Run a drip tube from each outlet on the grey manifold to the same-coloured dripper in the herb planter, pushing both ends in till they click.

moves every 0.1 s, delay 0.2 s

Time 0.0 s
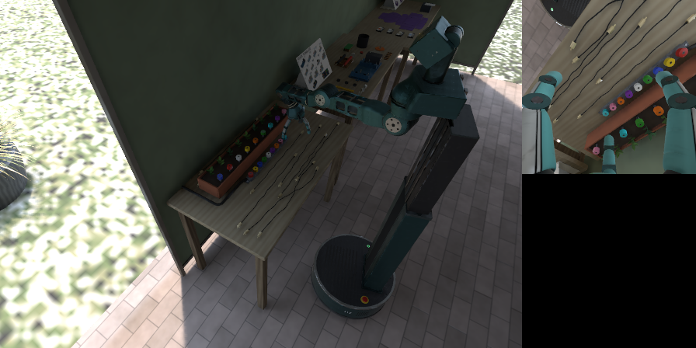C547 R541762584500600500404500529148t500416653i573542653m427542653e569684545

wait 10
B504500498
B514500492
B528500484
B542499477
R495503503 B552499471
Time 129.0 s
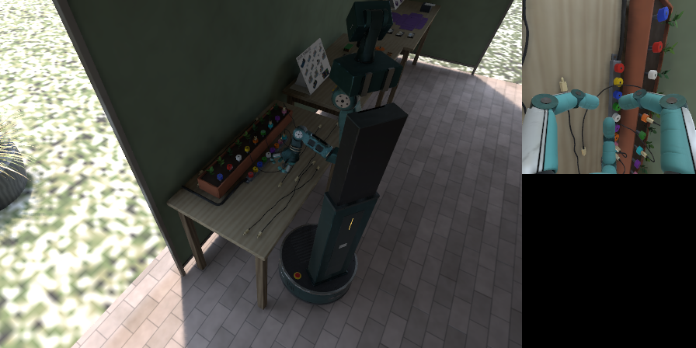C547 R517790544441577523465450579033t500475637i521512637m478512636e600751512

B500501485
B503501501
B511501517
B521502533
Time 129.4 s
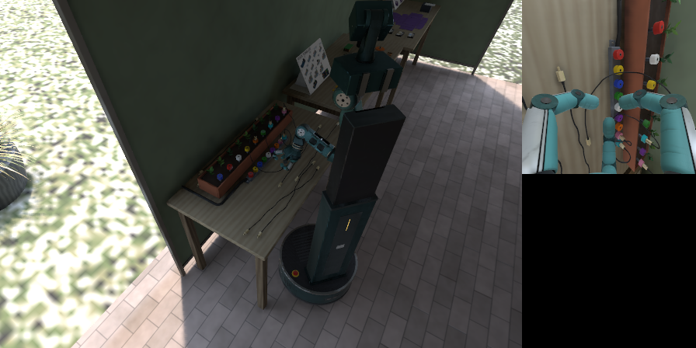C547 R520790549443577527471450582033t500475637i521512637m478512636e601751511

R498501502 B532502546
B540503556
B545503563
R499501501500499500500 B547503568
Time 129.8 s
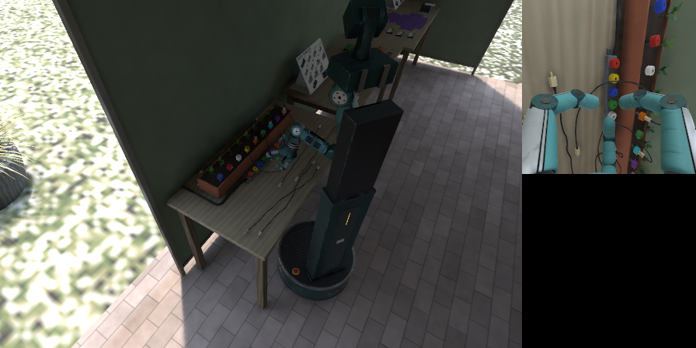C547 R512789549440577521462450578033t500475637i521512637m478512636e597751519

B546503568
B543503566
B537503557
B530502543
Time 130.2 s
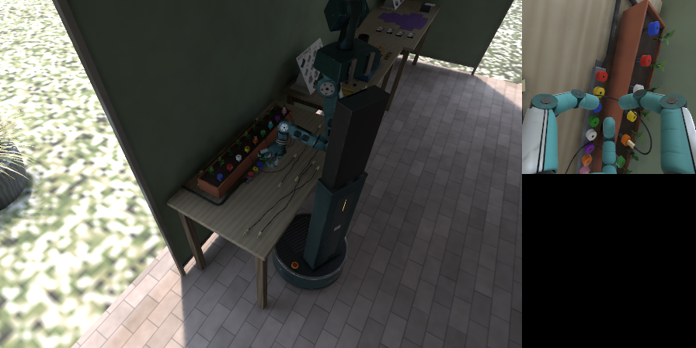C547 R497790551437577507447450568033t500475637i521512637m478512636e587751538

B520501527
R501499499 B508501510
R502498499
hold
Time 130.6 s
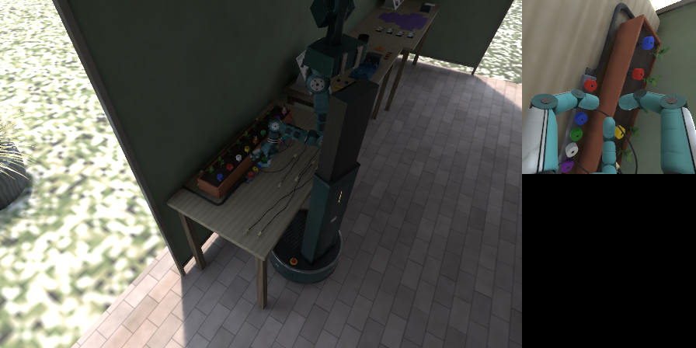C547 R487790551437577500439450561033t500475637i521512637m478512636e577751550

hold
hold
R498501502
hold
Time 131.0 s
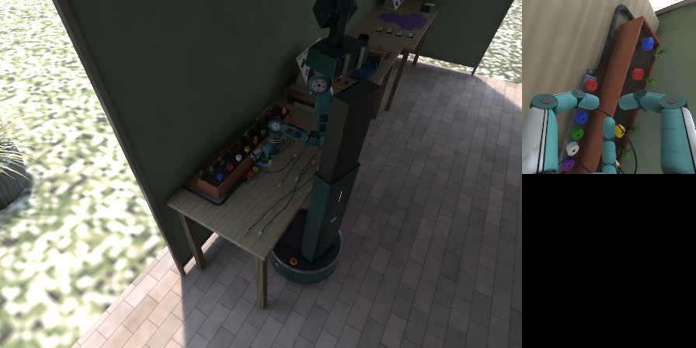C547 R489789550436577501439450561033t500475637i521512637m478512636e577751550

hold
R501500499500501500500
R501500499
hold
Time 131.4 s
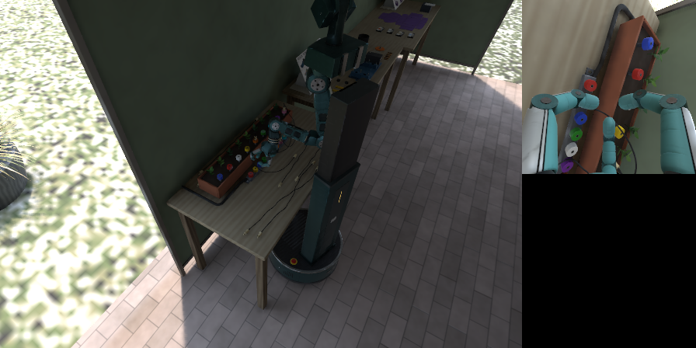C547 R488790550437577500439450561033t500475637i521512637m478512636e577751550

R505503500501500498500 B500500500
R518509499503500495500
R534516499507500491500
R548521501513500486500
